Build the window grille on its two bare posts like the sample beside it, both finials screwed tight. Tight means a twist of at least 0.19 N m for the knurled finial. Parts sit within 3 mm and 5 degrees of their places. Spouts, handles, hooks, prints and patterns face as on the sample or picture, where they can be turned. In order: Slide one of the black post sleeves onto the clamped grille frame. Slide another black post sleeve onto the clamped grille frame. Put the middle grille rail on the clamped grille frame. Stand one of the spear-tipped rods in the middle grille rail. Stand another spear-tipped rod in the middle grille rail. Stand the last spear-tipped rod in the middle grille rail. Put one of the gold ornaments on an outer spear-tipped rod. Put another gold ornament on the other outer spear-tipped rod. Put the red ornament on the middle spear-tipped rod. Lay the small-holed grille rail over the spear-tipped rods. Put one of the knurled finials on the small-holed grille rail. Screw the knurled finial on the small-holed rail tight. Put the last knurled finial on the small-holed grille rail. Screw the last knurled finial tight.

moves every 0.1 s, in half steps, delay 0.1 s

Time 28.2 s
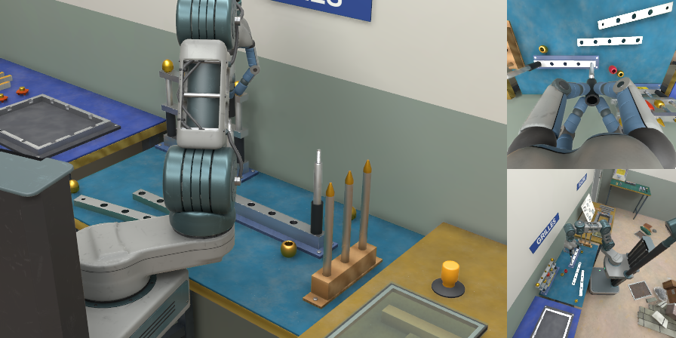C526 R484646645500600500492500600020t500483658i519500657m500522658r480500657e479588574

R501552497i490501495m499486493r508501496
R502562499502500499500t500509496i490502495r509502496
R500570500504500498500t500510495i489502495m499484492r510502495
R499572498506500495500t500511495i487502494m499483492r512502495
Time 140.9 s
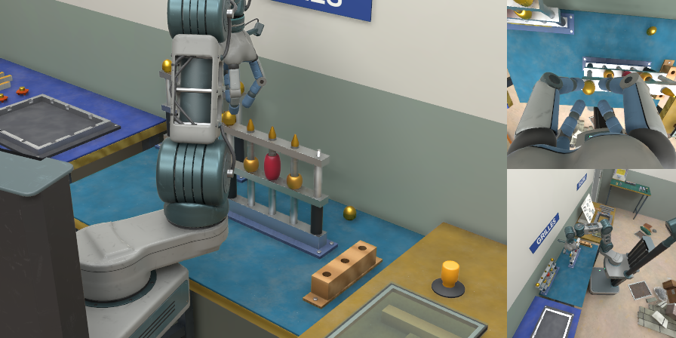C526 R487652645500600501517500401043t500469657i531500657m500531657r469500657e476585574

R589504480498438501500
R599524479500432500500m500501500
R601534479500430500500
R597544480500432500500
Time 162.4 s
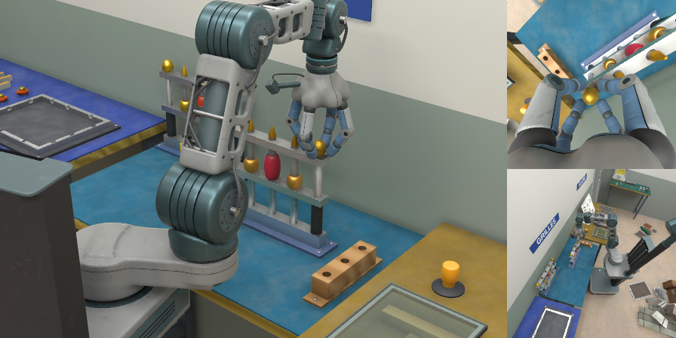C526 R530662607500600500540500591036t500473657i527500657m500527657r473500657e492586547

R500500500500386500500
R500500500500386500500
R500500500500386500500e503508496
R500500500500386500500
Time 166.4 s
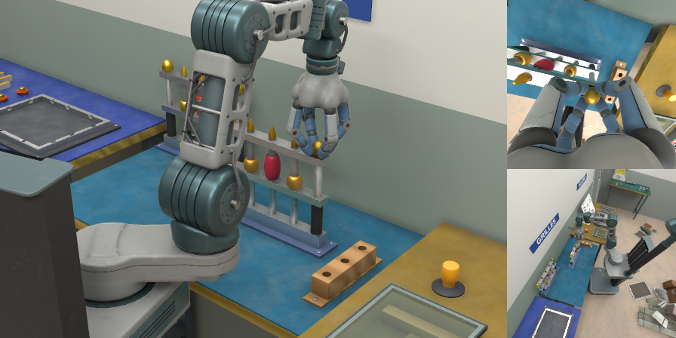C526 R530662607500600500523500403021t500481657i521500657m500521657r481500656e490584548

R501496502502604499500
R501496502502566499500
R501496502500524500500
hold
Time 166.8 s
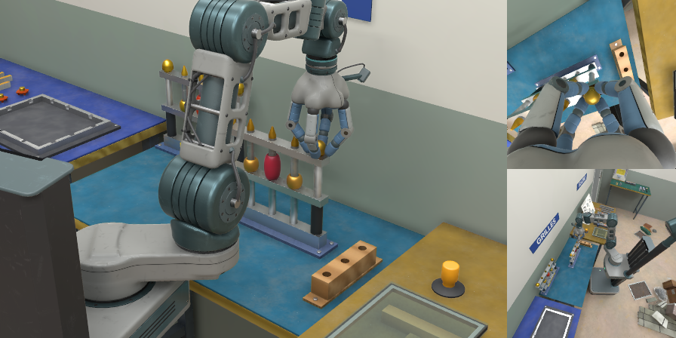C526 R530662607500600500464500407021t500481657i521500657m500521657r481500656e489584549

hold
R500496500502504499500t500516492i475499486m501476487r522499487
R500496500502502499500t500505497i491500496m500492496r508500496
R500496500500462500500t500499500i501500500m500501500r499500500
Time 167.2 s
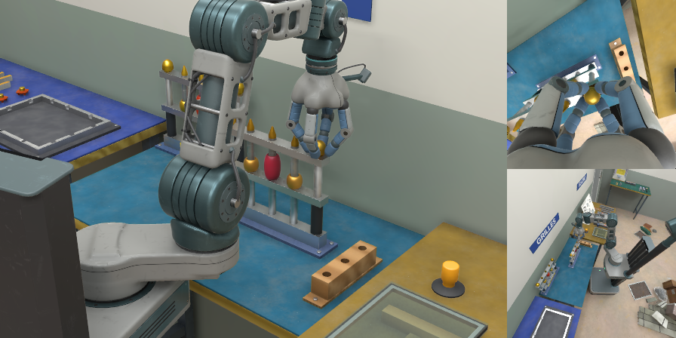C526 R530662607500600500462500407022t500480657i521500657m500521657r481500656e489584549

R501496502500416500500t500497500i503500500m500503500r497500500
R501498502500392500500t500496500i504500500m500504500r496500500
R500500500500386500500
R499502498500386500500
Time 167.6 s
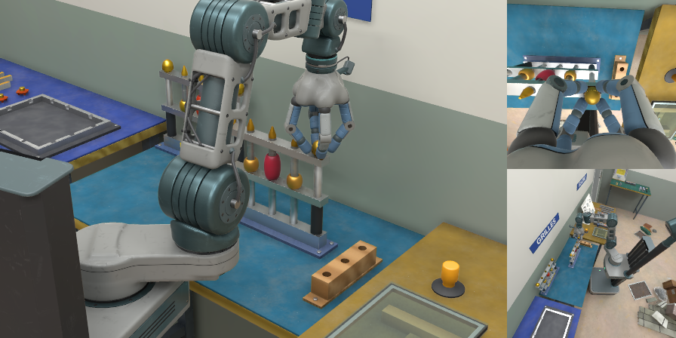C526 R530661607500600500521500402030t500476657i525500658m500525657r477500657e490584549

R499500498500386500500t500499500r499500500
R500500500500386500500t500498500i501500500m500501500r498500500e508508494
R500500500498386501500
R501500497498386501500r498500501
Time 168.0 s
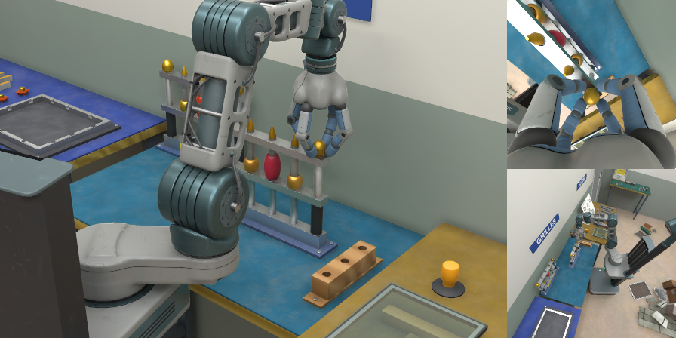C526 R530662607501600500587500451033t500474657i526500658m500526657r475500657e490585548

R500500500501386502500
R498500501501386502500
R500500500500386500500m500501500
R501500502500386500500
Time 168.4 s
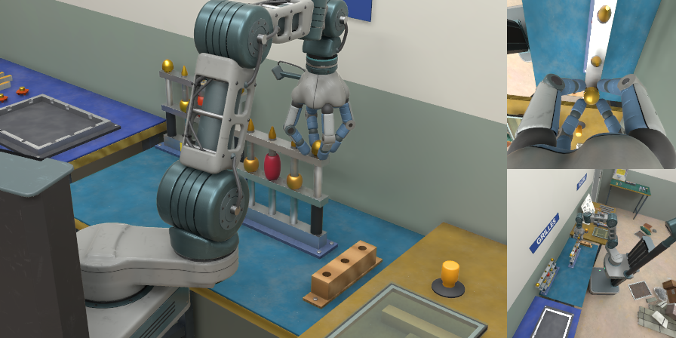C526 R530661607500600500595500532034t500473657i527500658m500527657r473500658e491586547

R500500500500388500500
R500500500500388500500
R500500500500386500500
R500500500500386500500e504508496
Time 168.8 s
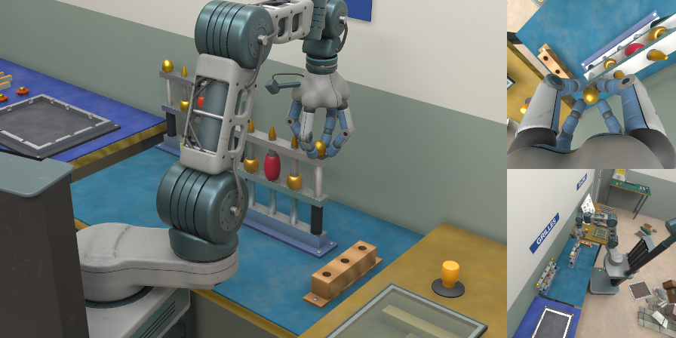C526 R530661607500600500540500591035t500473657i527500658m500527657r473500658e491586547

R500500500500386500500
R499498498500386500500
R498500501500386500500
R500500500500388500500
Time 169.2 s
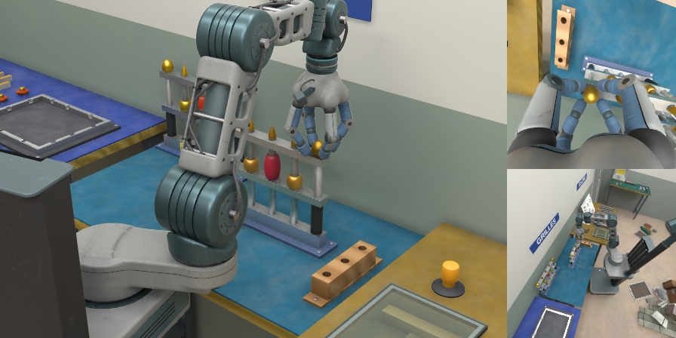C526 R530661607500600500459500591035t500473657i527500658m500527657r473500658e492587546

R500500500500388500500
R500500500500386500500
R500500500500386500500
R500500500500386500500
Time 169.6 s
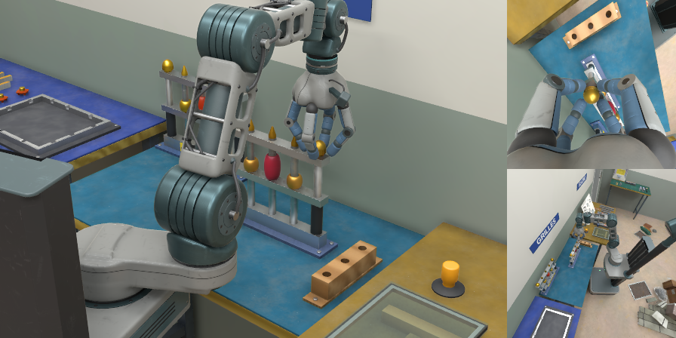C526 R530662607500600500405500531035t500473657i527500658m500527657r473500658e492587546

R500500500500386500500
R500500500500386500500e502508495
R500498500502396499500t500504501i495500500m500496501r506500500
Rm500496501
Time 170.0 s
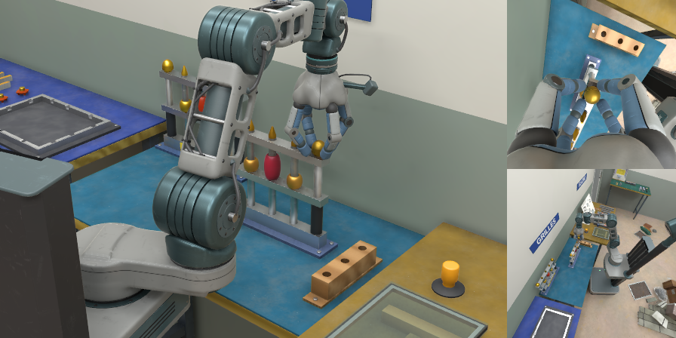C526 R530662607500600500413500451035t500473657i527500658m500527657r473500658e493588546

R500500500500502500500t500505500i495500500m500495500r506500500
R500502500500558500500t500506500m500494500r506500500
R500500500500594500500t500506500i500500499m500494500r506500500
R500500500500608500500t500501499i497500499m500498499r502500499
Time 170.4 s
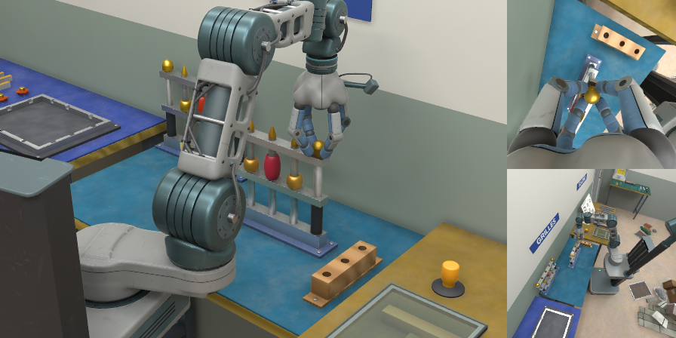C526 R530661607500600500408500461024t500479658i523500658m500522658r479500658e492588546

R500502500500610500500t500509495i485500493m500487493r514500492
R500502500500612500500t500517490i473500486m500475485r525500485
R498500501498612501500t500522488i467500480m500468480r533500479
R498498501498610501500t500521488e503502501
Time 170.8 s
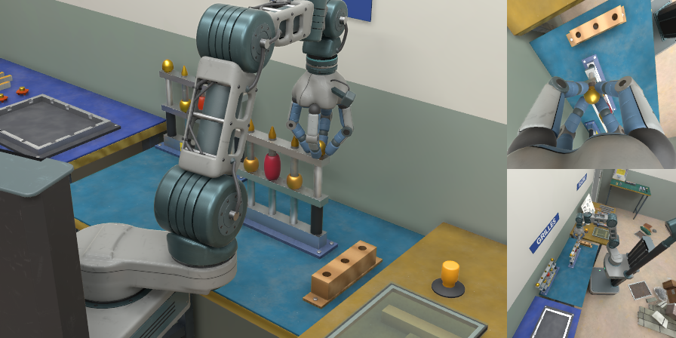C526 R530662607500600500409500541021t500480657i521500657m500520657r481500657e492587546

R498498501500610500500
R498498501502610499500
R498498501500610500500
R498498501500610500500
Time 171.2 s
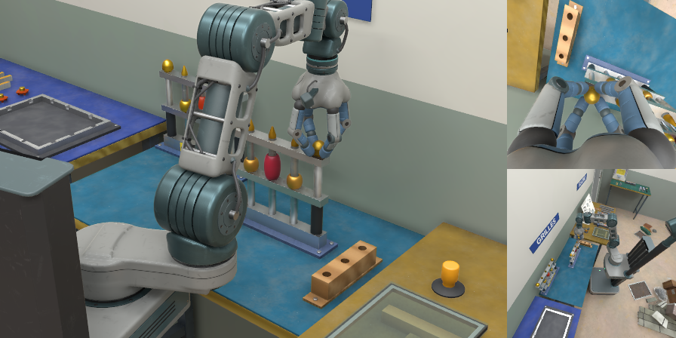C526 R530662607500600500466500594021t500480657i521500657m500520657r481500657e492587546

R496498502500610500500
R496498502500610500500
R497498504500610500500
R499498503500610500500e500502500
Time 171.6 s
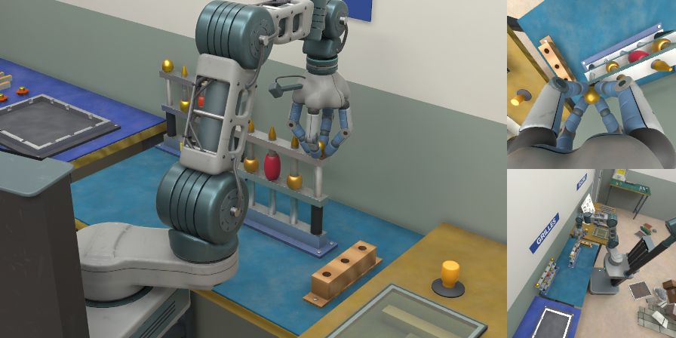C526 R530662607500600500545500589021t500480657i521500657m500520657r481500657e491586547

R499498503500610500500
R499498503500610500500
R499498503500610500500
R499498503502610499500
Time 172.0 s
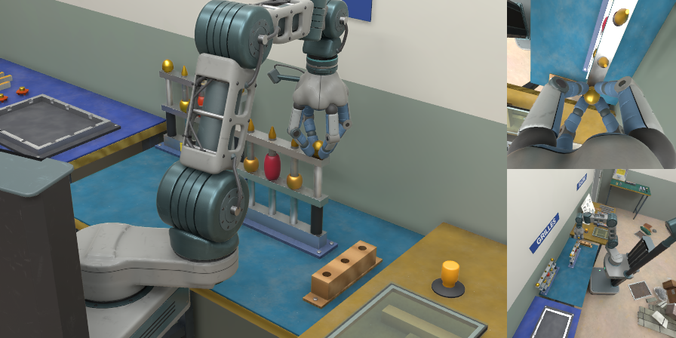C526 R530662606500600499596500529021t500480657i521500657m500520657r481500657e491586547

R499498503502612499500
R499496503500612500500e500500500
R500498504500610500500
R499498503500610500500
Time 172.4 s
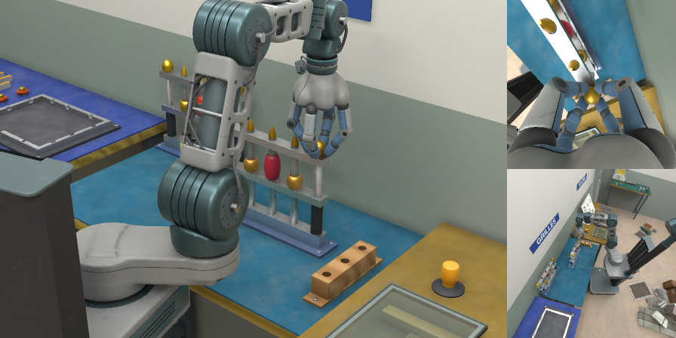C526 R530662607500600500586500450021t500481657i521500657m500520657r481500657e491585547

R499496503500610500500
R501496502500610500500
R501496502501610497500e498498501
R501496502501612497500
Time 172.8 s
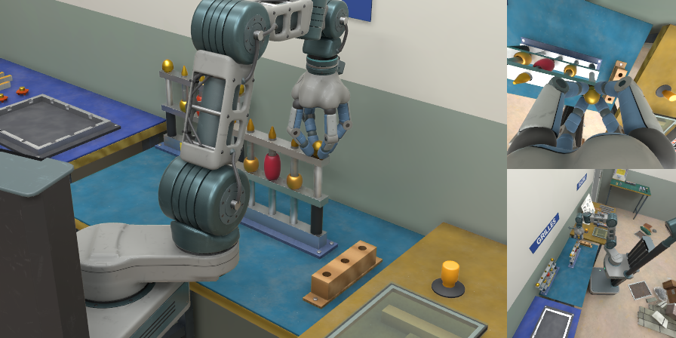C526 R530662607499600500523500403021t500481657i521500657m500520657r481500657e490584548

R501496502500604500500
R501496502500566500500
hold
hold
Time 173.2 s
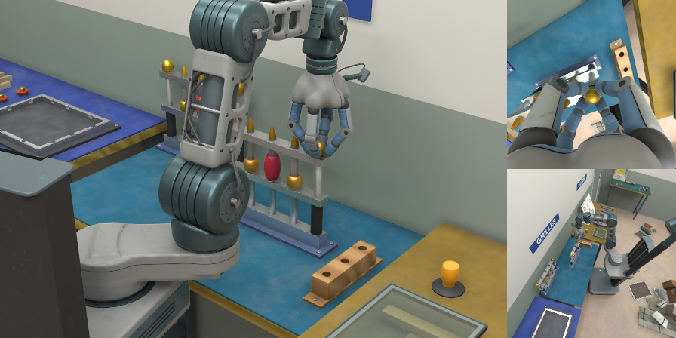C526 R530662607500600500465500406021t500481657i521500657m500520657r481500657e489584549

R501496502500500500500
hold
hold
R500496500502506499500t500515492i476500486m500476486r525500485
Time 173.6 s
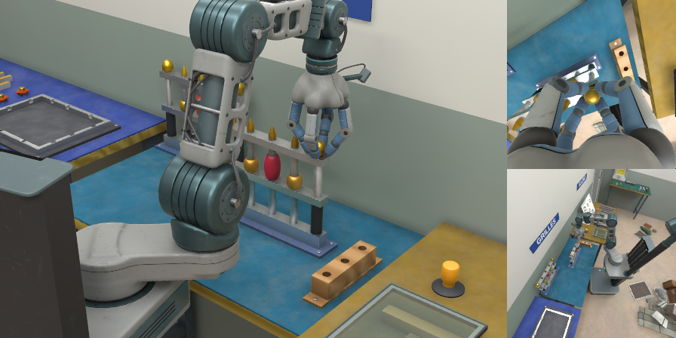C526 R530662607500600500464500407021t500481657i521500657m500520657r481500657e489584549

R500496500502502499500t500505498i491500496m500491496r509500496
R500496500500462500500t500499500i501500500m500501500r499500500
R501496502500414500500t500497500i503500500m500503500r497500500
R501498502500390500500t500495500i505500500m500505500r495500500
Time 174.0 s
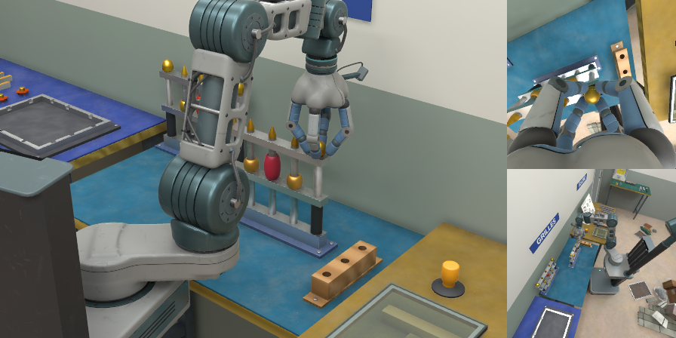C526 R530662607500600500481500402025t500479657i523500658m500522658r479500658e489584549

R500500500500386500500t500494500i505500500m500505499r493500499
R499502498500386500500t500496500i503500500m500504499
R499500498500386500500m500502500r497500500e508508494
R500500500500388500500
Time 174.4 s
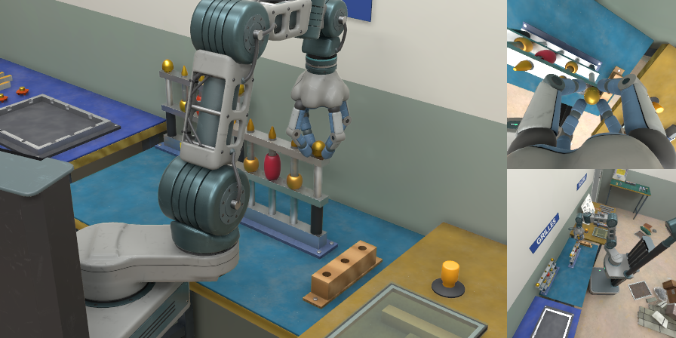C526 R530661607500600500560500420036t500473657i527500658m500528657r473500657e490584548

R502500499500388500500m500499500
R500500500500386500500m500499500
R500500500498386501500
R499500498498386501500
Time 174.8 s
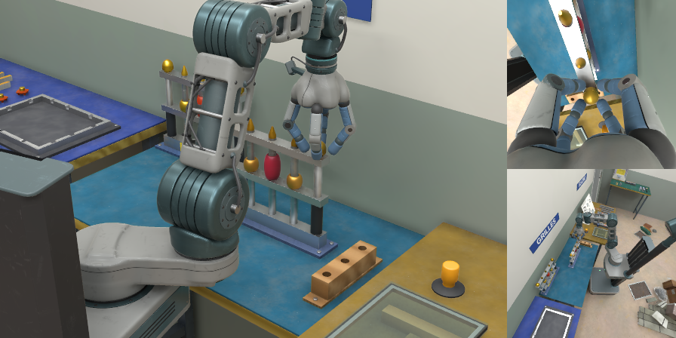C526 R530661607500600500600500491035t500473657i527500658m500527657r472500658e491585547

R500500500500386500500
R500500500500386500500
R500500500500386500500
R501500502500388500500e507508496
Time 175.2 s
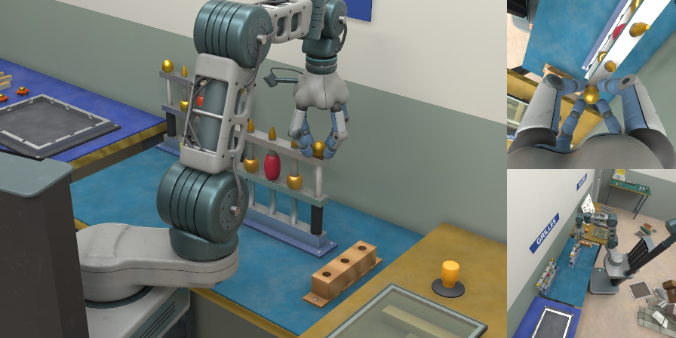C526 R530661607500600500574500568035t500473657i527500658m500527657r472500658e491586547

R500500500500388500500
R499500498500386500500
R498500501500386500500
R499500503500386500500
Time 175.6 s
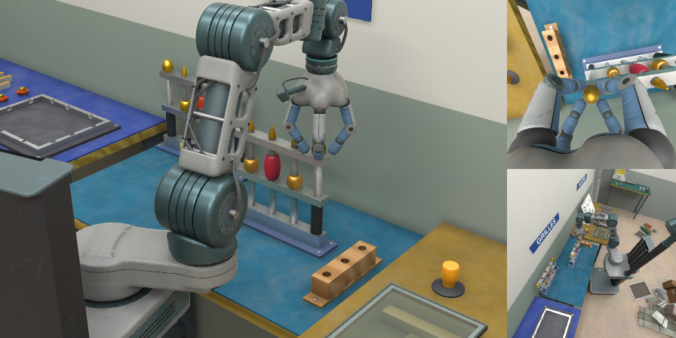C526 R530662607500600500499500600035t500473657i527500658m500527657r472500658e492587546

R500498500500386500500
R500498500500388500500
R500500500500388500500
R500500500500386500500
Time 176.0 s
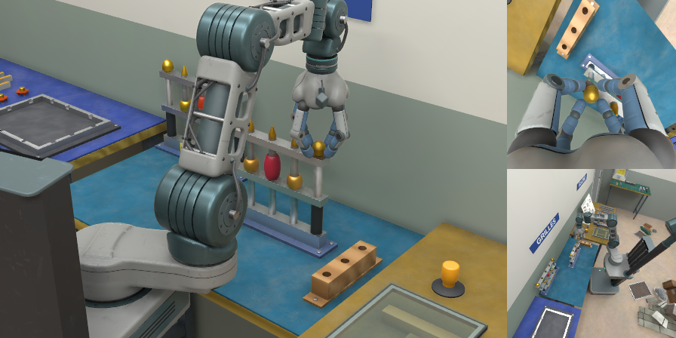C526 R530661607500600500426500567035t500473657i527500658m500527657r472500658e492587546

R500500500500386500500
R500500500500386500500e503508496
R500500500500386500500
R499500498500386500500
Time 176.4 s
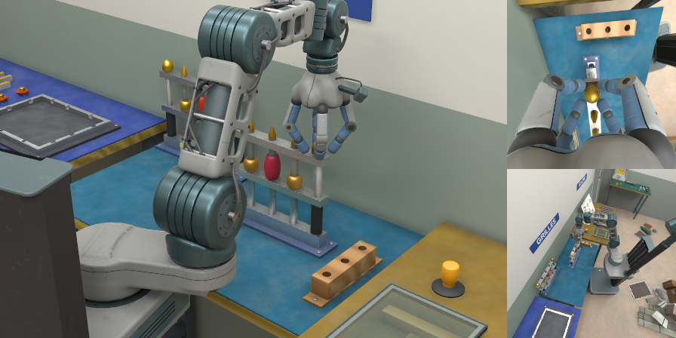C526 R530661607500600500401500490035t500473657i527500658m500527657r472500658e493588546

R498500501500396500500t500504500i495500500m500495500r505500500
hold
R500500500502502499500t500504500i495500500m500495500r505500500
R500500500502558499500t500504500m500495500r505500500
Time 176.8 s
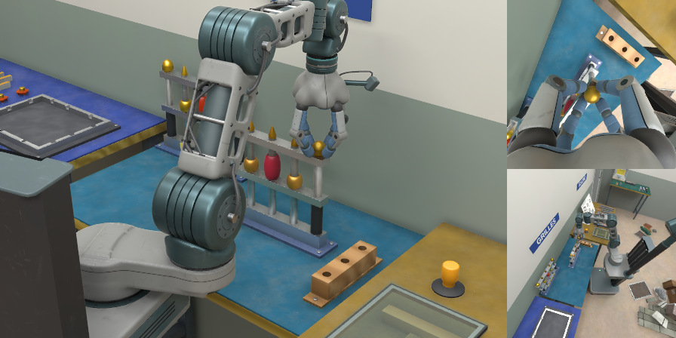C526 R530661607500600500421500439028t500476657i524500658m500523657r476500658e493588546

R500500500500594500500t500504501i500500499m500495500r505500500
R500500500500608500500t500499501m500501500r506500500
R500500500500610500500t500504498i493500497m500494497r506500497e500500500
R500500500498610501500t500512493i480500491m500481490r517500490
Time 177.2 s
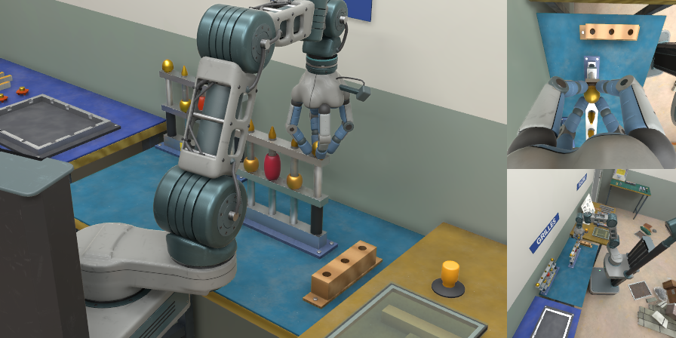C526 R530661607500600501400500501026t500478658i524500657m500522658r480500658e492587546

R500500500498612501500t500520489i470500484m500471483r527500483
R500498500500612500500t500521488i468500481m500468480r531500480
R499498498500610500500m500469481
R498498501500610500500e500500500
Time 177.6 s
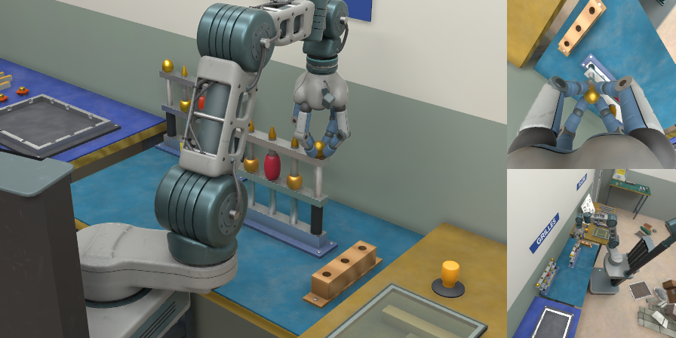C526 R530662607500600500432500573021t500480657i521500657m500519657r481500657e492587546

R498498501500610500500
R497498499500610500500m500470481
R498498501500612500500
R498498501500612500500
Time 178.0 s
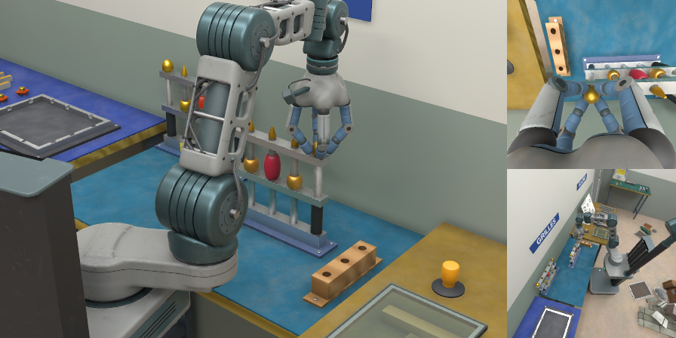C526 R530662607500600500506500600021t500480657i521500657m500519657r481500657e492587546

R496496502500610500500e501502502
R496496502500610500500
R496496502500610500500
R497496504500610500500
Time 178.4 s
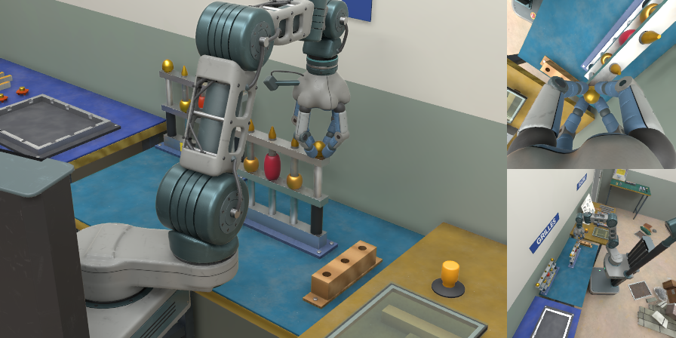C526 R530662607500600500577500564021t500480656i521500657m500519657r481500657e492586546

R497496504500610500500
R497496504500610500500
R497496504500610500500
R497496504502610499500
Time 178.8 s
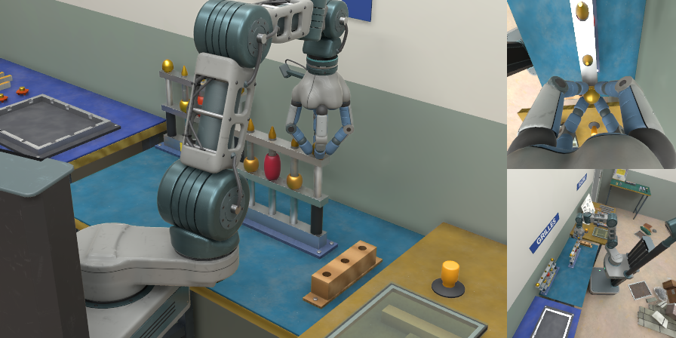C526 R530662606500600499599500488020t500480656i521500657m500519657r481500657e491585547

R499496503502610499500e502500499
R500496504500610500500
R500496504500610500500
R500496504500612500500
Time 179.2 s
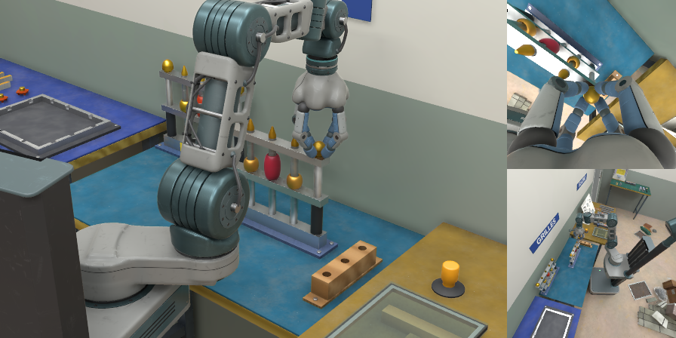C526 R530662606500600499560500420020t500480656i521500657m500519657r481500657e491585548

R500496504502612499500
R500496504502612499500
R499496503501606497500e498500501
R501496502500570500500
